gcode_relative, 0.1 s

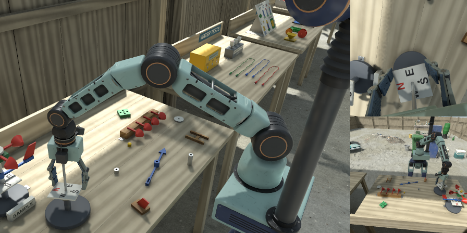R 592 224 106, 2 -3 -100, -89 -46 -1, 89. Base. Camera -87 819 919, 39 -76 -52, -86 -50 9

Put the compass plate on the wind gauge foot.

G91 G1 X-3.2 Y-0.2 Z0.0 A0.1 B0.2 C-3.9 S77.6
